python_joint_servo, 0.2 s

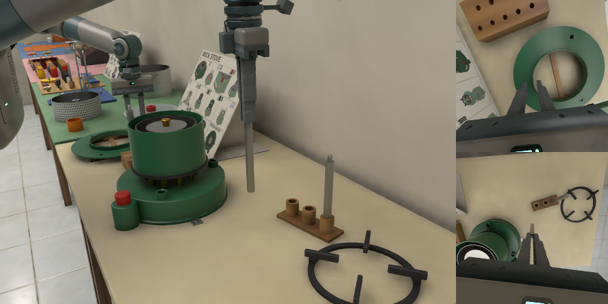R joints 111 33 -106 109 -75 80 -107, 563 -135 1041, 1 0 -100, -1 -100 0, 8. L joints 102 88 -122 130 77 -74 -47, 377 469 858, 0 0 -100, -100 0 0, 26. Torso joints 707. Base. Camera 321 -879 1274, 24 90 -37, 96 -28 -5
right.servo_j([1.935, 0.570, -1.850, 1.900, -1.314, 1.402, -1.864])
right.gripper.move(0.008)
left.servo_j([1.784, 1.528, -2.131, 2.261, 1.349, -1.299, -0.812])
left.gripper.move(0.026)
torso.move(0.707)
base.move(0.000, 0.000, 0.000)

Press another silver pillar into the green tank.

right.servo_j([1.973, 0.540, -1.829, 2.079, -1.288, 1.368, -1.665])
right.gripper.move(0.000)
left.servo_j([1.784, 1.527, -2.131, 2.260, 1.348, -1.298, -0.812])
